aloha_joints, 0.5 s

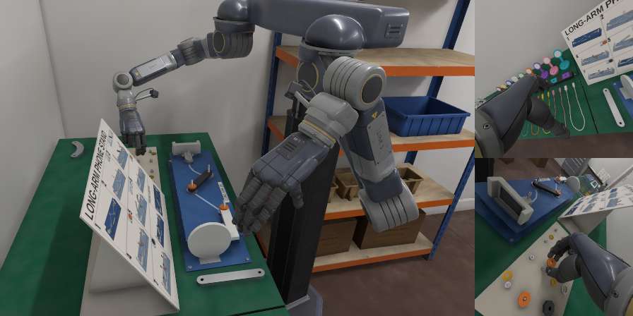R joints 83 72 -107 86 -68 70 87, 369 -324 60, 0 0 -100, 4 100 0, 16, tips 15 31 125, 24 62 126, 6 62 125, -10 41 58, -22 41 52. L joints 91 49 -41 123 65 -110 -1, 337 397 279, 0 0 -100, -100 0 0, 96, tips 15 12 123, 21 -106 124, 4 -106 125, -13 -107 122, -28 -104 102. Torso joints 618. Base. Camera 627 754 613, -46 -75 -47, -87 49 6
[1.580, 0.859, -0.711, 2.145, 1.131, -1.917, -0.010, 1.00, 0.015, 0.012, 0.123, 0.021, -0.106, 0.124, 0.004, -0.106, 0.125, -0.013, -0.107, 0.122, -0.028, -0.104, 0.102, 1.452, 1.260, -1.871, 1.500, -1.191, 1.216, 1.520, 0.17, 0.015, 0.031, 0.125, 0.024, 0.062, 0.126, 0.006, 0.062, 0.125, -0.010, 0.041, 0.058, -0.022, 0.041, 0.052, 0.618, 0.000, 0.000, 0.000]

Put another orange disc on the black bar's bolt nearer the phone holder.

[1.579, 0.860, -0.711, 2.145, 1.131, -1.917, -0.009, 1.00, 0.015, 0.012, 0.123, 0.021, -0.106, 0.124, 0.004, -0.106, 0.125, -0.013, -0.107, 0.122, -0.028, -0.104, 0.102, 1.441, 1.345, -1.859, 1.859, -1.218, 1.244, 1.665, 0.01, 0.016, 0.040, 0.122, 0.023, 0.057, 0.124, 0.006, 0.059, 0.123, -0.010, 0.043, 0.056, -0.022, 0.042, 0.052, 0.618, 0.000, 0.000, 0.000]
